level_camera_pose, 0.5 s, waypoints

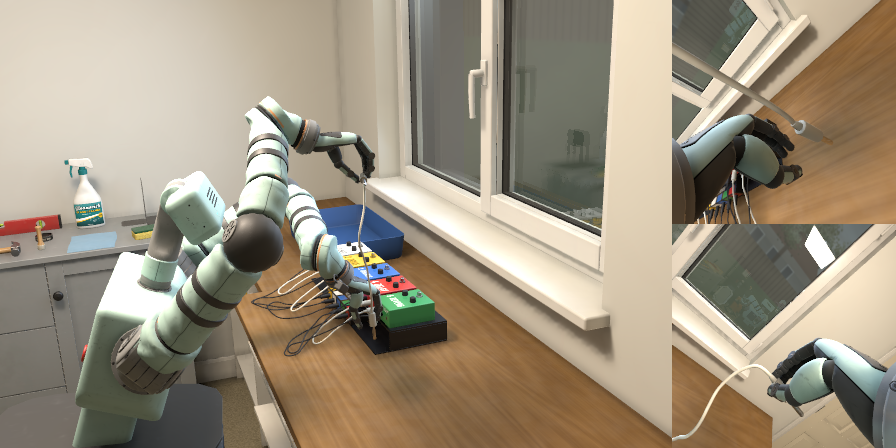R 31 308 1350, 44 89 8, 88 -45 15, 7, tips 13 29 105, 19 48 105, 6 49 106. L 30 648 1429, 0 100 1, -84 1 -54, 20, tips 13 -23 104, 20 -55 106, 6 -55 105. Base. Camera 804, -2 29 96, 100 5 0
R508577587544589508588455515007t500500500i500500500m500500500 L508662607500600501416501446020t500500500i500500500m500500500 B500500500

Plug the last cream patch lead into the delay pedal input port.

R509577589544590507588456515000t502520492i499493498m498491496 L508662609500600500416500446020 B497497492
